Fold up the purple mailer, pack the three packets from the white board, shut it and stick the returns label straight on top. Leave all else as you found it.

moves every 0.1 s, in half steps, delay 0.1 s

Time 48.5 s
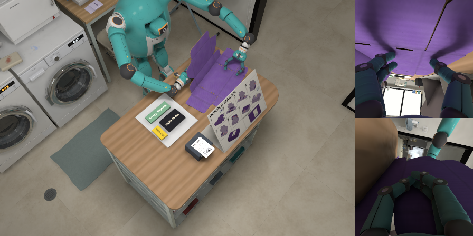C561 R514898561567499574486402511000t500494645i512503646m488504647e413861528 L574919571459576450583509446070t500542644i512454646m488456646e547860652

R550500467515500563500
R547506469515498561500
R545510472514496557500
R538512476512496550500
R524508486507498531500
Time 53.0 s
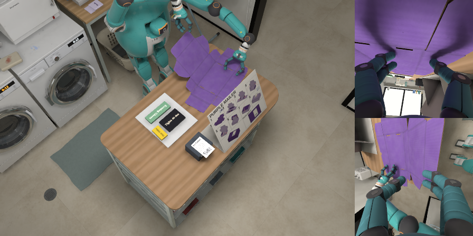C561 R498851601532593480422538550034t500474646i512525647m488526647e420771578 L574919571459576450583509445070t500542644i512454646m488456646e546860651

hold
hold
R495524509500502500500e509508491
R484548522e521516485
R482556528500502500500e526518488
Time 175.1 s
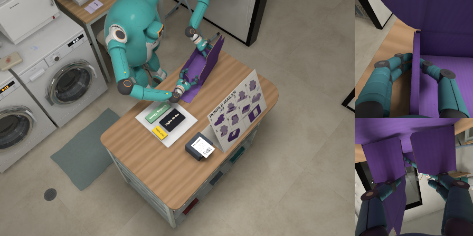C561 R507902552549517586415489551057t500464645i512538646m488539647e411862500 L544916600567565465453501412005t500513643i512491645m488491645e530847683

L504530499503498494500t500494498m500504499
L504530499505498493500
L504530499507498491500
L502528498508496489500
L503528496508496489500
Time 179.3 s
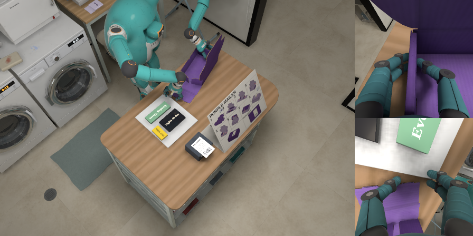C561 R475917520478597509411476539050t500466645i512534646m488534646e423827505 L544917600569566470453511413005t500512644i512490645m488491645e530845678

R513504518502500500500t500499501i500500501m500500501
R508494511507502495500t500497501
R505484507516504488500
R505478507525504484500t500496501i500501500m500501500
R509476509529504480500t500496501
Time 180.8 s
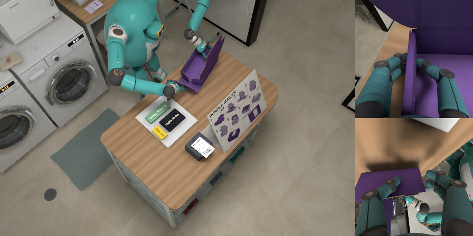C561 R483905534519571567406493535053t500463646i512533647m488533647e404836498 L544917600570565472454512412005t500511643i512488646m488490645e530846677

R507506495476466456500t500500501
R507508495477466454500
R505508495479466452500t500500501
R505506495479466454500e476498498 L502526500
R505506495477464454500t500500499
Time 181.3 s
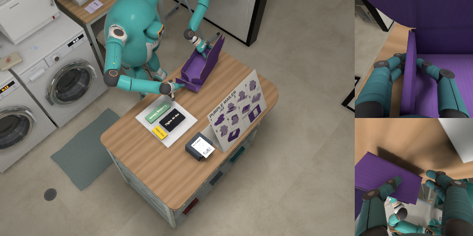C561 R484906532531575558407538502051t500465646i512533647m488533647e398837498 L544917600571565472454512412005t500511643i512488646m488490645e530846677

R507504497479464452500
R514498504485462453500
R523488512493460454500
R531484521497460455500t500496501
R534484528499464455500t500495501
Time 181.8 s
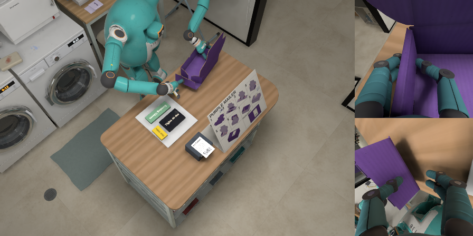C561 R488904533543568560438570466047t500469645i512533647m488533647e393839497 L544918600572563472455513412005t500510643i512487646m488489645e530847676

R533484535502474460500
R534486540501484466500t500495501
R534492544498494471500t500496501
R535498546493506477500 L500516500
R537504546486516484500t500501500e516484500
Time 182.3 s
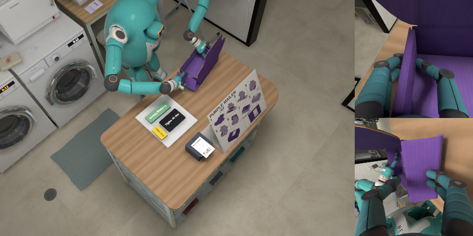C561 R497900542553554566470584455053t500464646i512533647m488535647e396847497 L544918600572563472455513412005t500510643i512488646m488489646e530847676

R536506544482520487500m500498500
R524506526483516491500t500502499
R512504512486510498500t500502500m500499500
R508506503488508500500t500501500
R508506503488508500500e519468507
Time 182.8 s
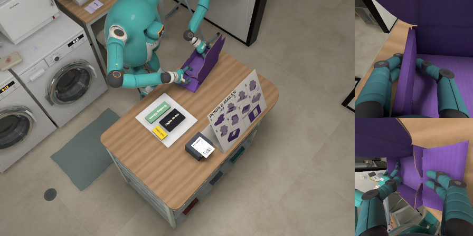C561 R504900550565557550471579447050t500465645i512533647m488532646e401839497 L544918600572563473455513412005t500510643i512488646m488489646e530847676

R508506501488506500500m500501501
R510506500488508500500e527462510
R510506502490508500500m500502501e528460512
R507504507492506501500e521476509
R507502505490506500500m500502500e508502501
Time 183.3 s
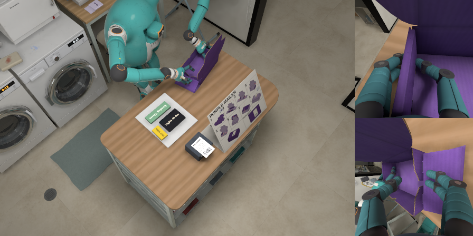C561 R506901551568562540468574441050t500466646i512533647m488532647e408829500 L544918600572563472455513412005t500510643i512488646m488489646e530847676

R510508503486508500500m500502500e505528495
R519508505470512499500e517548495
R529510507456518497500
R532512505448520496500
R534514503444518495500
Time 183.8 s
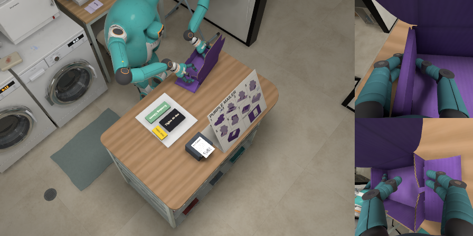C561 R510904552570570514460556427050t500466646i512533647m488533647e413836500 L544918600572563472455513412005t500510643i512488646m488489646e530847676

R535516497442514497500
R533520493441510503500
R528524492448506510500e587502550 Lt500497499i500507497m500507497
R523524493461502516500e572486547
R515518494478500513500e543484533
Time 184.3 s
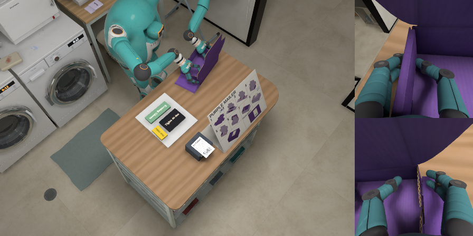C561 R518909550567569472451513414051t500466646i512533647m488534647e437841509 L544918600572563472455513412005t500510643i512488646m488489645e530847676

R507510497491500505500
hold
hold
R489486504503504505500 L502512500493510505500
R476466510507508509500m500499500 L504510501489516506500
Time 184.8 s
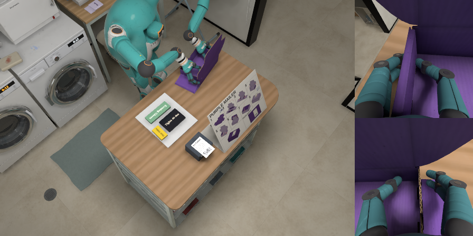C561 R518910550564570467450505413051t500466646i512533647m488534647e443839514 L544919600572564472454512412005t500510643i512488646m488489645e530847676

R465448517512512516500 L504508501491512505500
R455440515521516521500
R444438506530522527500m500498500
R438442495538530528500m500498500e450450480 L498508500498502500500
R442462481539542524500e447468476
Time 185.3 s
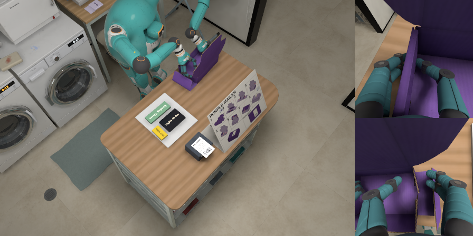C561 R506895553545585474436511424051t500466646i512533647m488534647e437828512 L545918600568564465449507415005t500511643i512489646m488489645e530846682

R448484468538550518500e445490473
R454496458536554516500e443500473
R456502455534554515500e443504473
R457506453532554515500e443506477
R457510453532554517500
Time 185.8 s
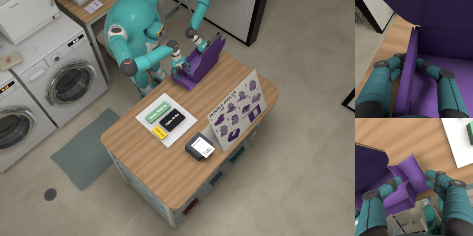C561 R491892544523597491407519468050t500466646i512533647m488533647e422824505 L545919600568564464448507415005t500511643i512489646m488489645e530846682

R457512453531554521500
R457522453530552527500
R459526451528552529500
R459530451528550529500
R459532451528550529500 Li500505498
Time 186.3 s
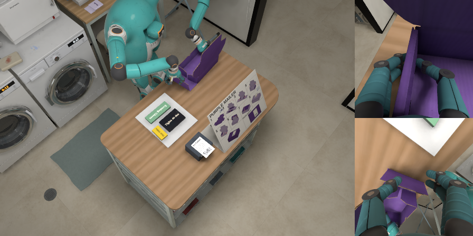C561 R479896531502599514402499521050t500466646i512533647m488533647e409827500 L545919600568564464448507415005t500511643i512489646m488489645e530846682

R461530453526546526500
R476518472516528517500
R493506491505510507500
hold
hold
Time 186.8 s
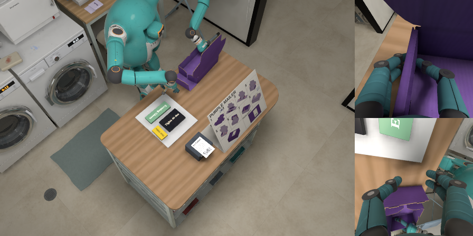C561 R472901524493595531413479545050t500466646i512533647m488533647e403831499 L545918600568564464448507415005t500511643i512489646m488489645e530846682

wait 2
R500500500
hold
R500498500
hold
R500500500
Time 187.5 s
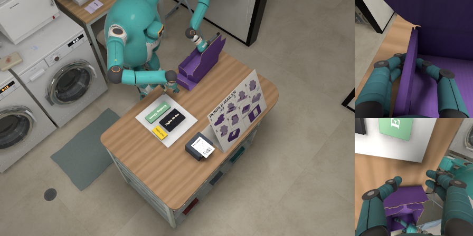C561 R472901524493595531413479545050t500466646i512533647m488533647e403831499 L545919600568564464448507415005t500511643i512489646m488489645e530846682

hold
R504500503500488490500t500492500i500508500m500509500 Lt500498499i500502499m500504498
R513498508498468473500t500484500i500517500m500517500 L500504500t500501500i500501500m500501500
R518496513496456461500t500476500i500524500m500524500 L500500500t500502500i500498500m500499500
R518496513497452457500e464490498 L500494500t500503500i500497500m500497500
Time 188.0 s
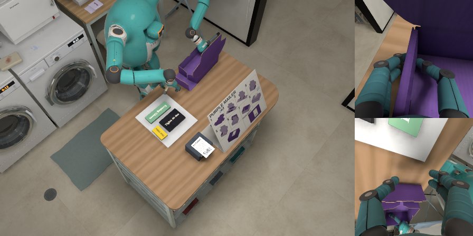C561 R474900525501596528405492530069t500456646i512543647m488543647e401831499 L545918600568564464448507415007t500512643i512488646m488488646e530846682

R518494513497452455500 L498488498t500504500i500496500m500496500
R519494511497452455500 L498482498i500496500m500496500
R519498511497452457500 L500484500
R519498511497452457500 L500486500
R518498513497452457500 L500492500498504502500i500498500m500499500
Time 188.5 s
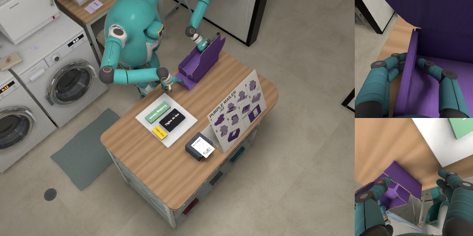C561 R479899529528591530407534484099t500441646i512558647m488557647e392831498 L545915600568564464448507415016t500516643i512484646m488483646e530844683

R519498511497452455500 L500496502497508504500t500501501m500499500
R520498513499452455500 L499500504495510503500
R520500513499454455500 L498500502495510503500
R522510517504462458500 L500502502495510503500t500502500i500499500m500499500
R523522524514474464500 L500502502495510503500t500503501
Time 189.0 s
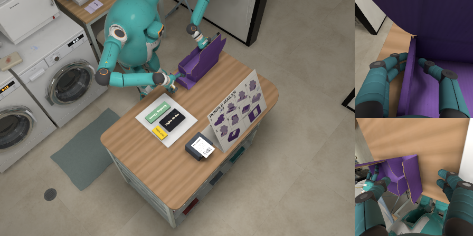C561 R485898532548576543444564448099t500441646i512558647m488557647e386834498 L544914600563564456442502419018t500517644i512482646m488482646e530843688

R524530528519486471500 L500502502498508502500i500499501
R522530528522496477500 Lt500502501i500499501m500499501
R515524519517500484500e505534497
Lt500501500i500499500
R500504502502500498500
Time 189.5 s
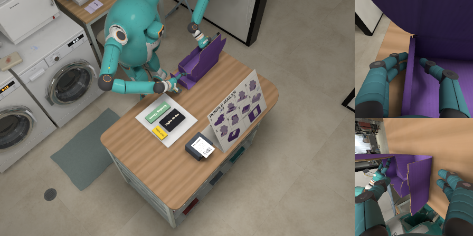C561 R491904538559558557464582455099t500441646i512558647m488557647e387846497 L544914600560564453438501422022t500520645i512481647m488480647e529843691

R500498502
L500502500500500502500
hold
R500500500
R500500502 L500502500500502500500t500496501i500505500m500505500
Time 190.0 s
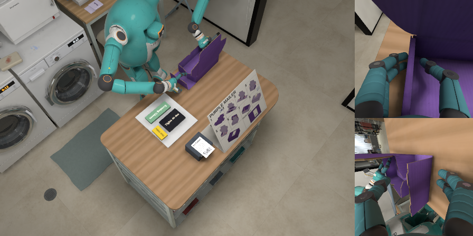C561 R491904538559557557465582455099t500441646i512558647m488557647e387846497 L544914600560564452438500422023t500521645i512480647m488480647e530843691

R501504506500502500500 L502504502
R500506510 L502506502500504500500t500496500i500505500m500506500
R500506510500502500500 L502506502t500494500i500505500m500506500
R501506508 L502504502500504500500t500494500i500505500m500501500
R500506510500502500500 L502504502500504500500t500495500i500505500
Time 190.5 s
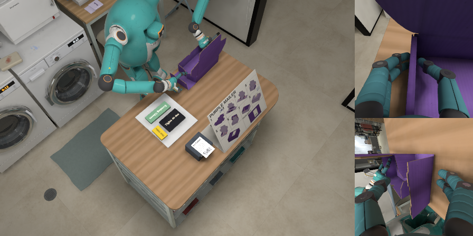C561 R491905540560557556464582455099t500441646i512558647m488557647e387846497 L545915601559564451436500423012t500515646i512486647m488486647e530843693

R500506510 L502504502500504500500t500495500i500505500
R500506510500502500500 Lt500498499i500502499m500503499
R500506510 Lt500494497i500504498m500507498
R502506510500502502500 Lt500490495i500507497m500510497
R501506508 Lt500489495i500508497
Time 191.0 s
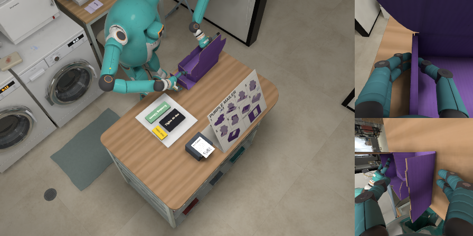C561 R492907543561557556463582456099t500441646i512558647m488557647e388847497 L545915601558564450434500425006t500512645i512488646m488488646e529843694

R499502504500502500500 Li500508497
R500500500
hold
hold
L502506498
L502512498500498500500e500502490
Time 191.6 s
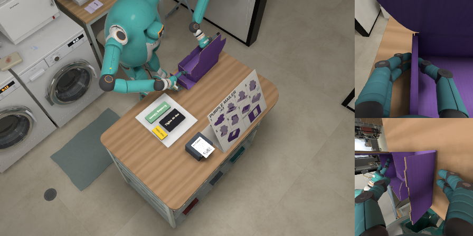C561 R492907544561557555462582457099t500441646i512558647m488557647e389846497 L545915601558564450434500425005t500511645i512489646m488489646e529843694

R504504503500498500500 L505516497
R505506505 L505520497
R507508507502498500500 L505524497502500500500
R509504505504498499500 L507526497502498500500
R508502503511500494500m500501500
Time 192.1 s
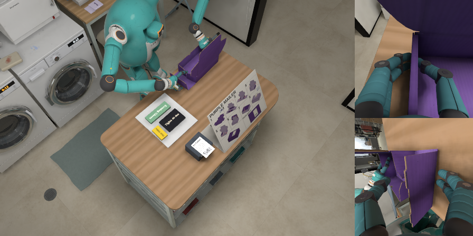C561 R492908545560556556463582457099t500441646i512558647m488556647e390848497 L545916600559564450435501424004t500510645i512489646m488489646e529843692

R506498503516500486500m500502500
R504496501521500483500 L506524499
R506494501521500483500i500501500m500502500
R506494503521500481500m500502500
R507494505523500481500
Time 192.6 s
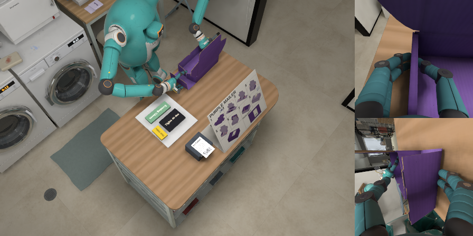C561 R492907545566541563473591469101t500441646i512559646m488559646e385857498 L545916600558564451435500424004t500510645i512489646m488489646e529843692

R509492507519500485500
R512490512514500488500m500498501
R516490515512500490500i500496501m500496502
R515490510509500491500i500495501m500495501
Rm500496501
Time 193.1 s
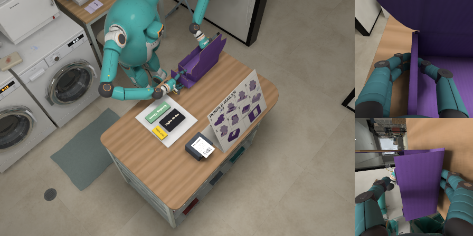C561 R493905546569527567482596480102t500441646i512560646m488561646e382867500 L545916600558565450435500424004t500510645i512489646m488489646e529843692

Ri500496501
Ri500496501m500496501
hold
R504500501
R509496507493500505500m500497500
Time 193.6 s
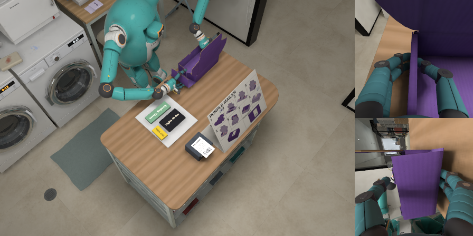C561 R493904546570525567484597481100t500441646i512558647m488558647e382868500 L545916600558565450435500424005t500510645i512489646m488489646e529843692

R514490514486500512500
R516486515483500516500
R516488515481500515500
R516488515481500515500
R516490517481500515500i500497500
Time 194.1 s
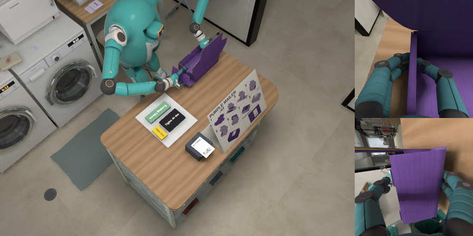C561 R496901550566542563473591468100t500441646i512558647m488558646e388857497 L545916600558565450435500424004t500510645i512489646m488489646e529843693

R516492517482500513500
R518492517482502513500i500497500
R518492517482504513500e547428507
R518494517482506511500
R516496515483508507500
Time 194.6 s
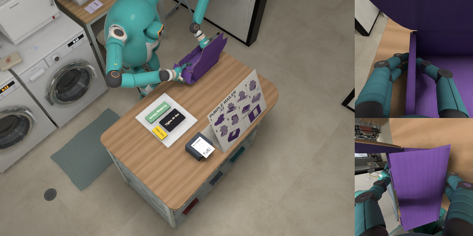C561 R500899555561559553461580455101t500441646i512559646m488559646e400839497 L546916600558565450434500424005t500510644i512488646m488489646e529843693

R514498512483510503500e540440516
R512496512484510502500e534452515
R514498514484510500500i500496501m500496501e530474513
R518496517484512500500e525502506
R520496517482514497500i500496501
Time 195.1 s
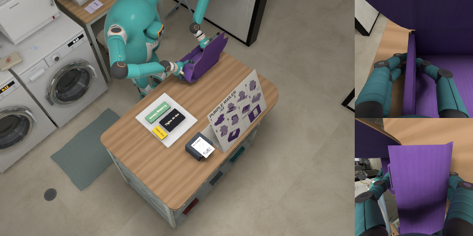C561 R502898559562568538455571447100t500441646i512558646m488558646e409825501 L546916601558565450435500424004t500510644i512487646m488489646e529843693

R520500517480514497500
R516498513484510498500
R509500507494506497500
Ri500499500m500499500
hold
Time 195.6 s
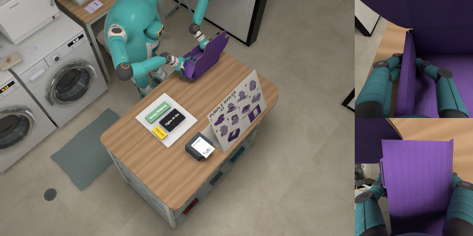C561 R505898562566571524451565443099t500441646i512557647m488557647e415829502 L546917600559564451436501423004t500509644i512486647m488488646e529844692

R506502501500500500500 Lt500496498m500508497
Lt500504499i500507498
Lt500510503
Lt500510503
Ri500499500 Lt500510503
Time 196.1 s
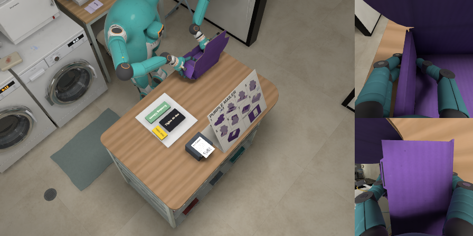C561 R505898562566571524451565443100t500441646i512558647m488558646e415829502 L546918601560564452436501423009t500514645i512487647m488489646e529844692

Lt500510502
Lt500510502
R504504499m500499501 Lt500510502
Lt500510502
Lt500510501
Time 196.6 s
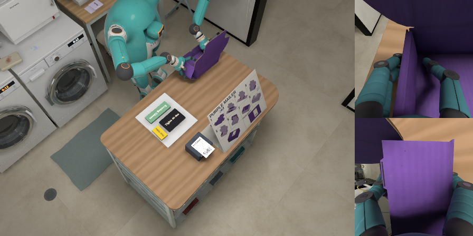C561 R505898562566571524451565443100t500441646i512558647m488558646e415829502 L546918601560565452436502423024t500529648i512487647m488490646e529844691

hold
Rm500497501 Lt500511500
Lt500511500
Lt500511500
L497512495502504500500t500511500
